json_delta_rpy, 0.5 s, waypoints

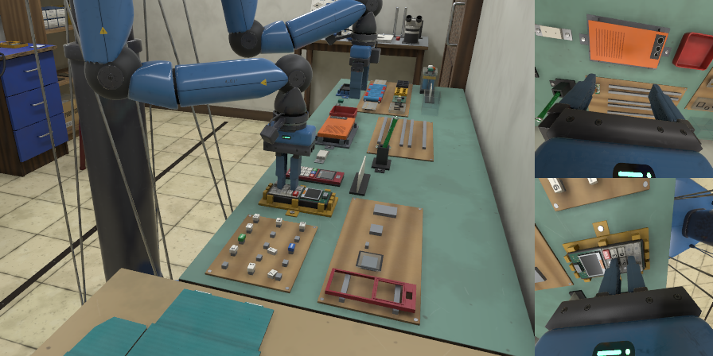R 353 -58 35, 0 -1 -100, -100 -5 0, 17. L 408 383 136, 0 0 -100, 0 100 0, 94. Base. Camera 607 -871 440, -31 85 -42, 93 35 2

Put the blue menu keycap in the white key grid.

{"right": {"position": {"x": -0.4, "y": -0.1, "z": -0.2}, "rotation": {"roll": 0.1, "pitch": 0.0, "yaw": 0.0}, "grip": 0.15}, "left": {"position": {"x": -0.9, "y": -0.1, "z": 0.5}}, "base": {"forward": -0.2, "left": 0.0, "turn_left": 0.0}}
